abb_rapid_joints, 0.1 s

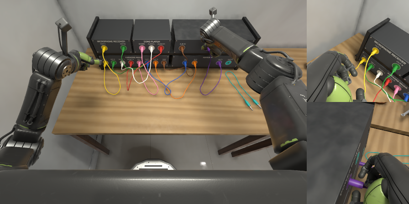R joints 76 22 -79 45 -141 76 -48, 722 -307 169, 49 13 -86, -2 -99 -16, 15, tips 16 26 106, 17 68 108, 6 43 72, -10 41 63, -21 39 57. L joints 26 36 -15 126 21 -91 105, 526 239 268, 54 -52 -66, -56 -81 18, 15, tips 17 -26 107, 17 -68 108, 6 -44 74, -10 -40 66, -21 -39 59. Torso joints 445. Base. Head 0 58. Camera 93 1 639, 52 0 -85, 0 -100 0
T_ROB_R: MoveAbsJ [76.4,21.9,-78.7,44.6,-141.0,76.3,-48.2], vmax, fine, tool0;
T_ROB_R: g_MoveTo 14.6;
T_ROB_R: Set_thumb [16.2,26.1,106.0];
T_ROB_R: Set_index [17.1,68.4,107.8];
T_ROB_R: Set_middle [6.4,43.0,72.4];
T_ROB_R: Set_ring [-9.7,40.8,63.5];
T_ROB_R: Set_little [-21.5,39.4,57.2];
T_ROB_L: MoveAbsJ [26.3,36.5,-14.9,125.9,21.2,-91.5,105.0], vmax, fine, tool0;
T_ROB_L: g_MoveTo 14.9;
T_ROB_L: Set_thumb [17.3,-26.0,106.7];
T_ROB_L: Set_index [17.2,-67.8,108.0];
T_ROB_L: Set_middle [6.0,-43.9,73.9];
T_ROB_L: Set_ring [-10.0,-40.1,65.8];
T_ROB_L: Set_little [-21.1,-39.4,59.2];
Set_torso [445.1];
Set_base [0.0,0.0,0.0];
Set_head [0.1,58.3];

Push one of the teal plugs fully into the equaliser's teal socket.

T_ROB_R: MoveAbsJ [76.5,27.5,-78.6,56.0,-140.6,81.9,-45.3], vmax, fine, tool0;
T_ROB_R: g_MoveTo 14.5;
T_ROB_R: Set_thumb [16.4,26.3,106.0];
T_ROB_R: Set_index [17.1,67.5,107.8];
T_ROB_R: Set_middle [6.4,43.6,73.9];
T_ROB_R: Set_ring [-9.8,40.8,64.9];
T_ROB_R: Set_little [-21.4,39.4,59.2];
T_ROB_L: Set_thumb [16.8,-25.5,106.7];
T_ROB_L: Set_index [17.4,-68.2,108.1];
T_ROB_L: Set_middle [6.0,-44.0,74.1];
T_ROB_L: Set_ring [-10.0,-40.4,65.8];
T_ROB_L: Set_little [-21.5,-39.3,59.0];
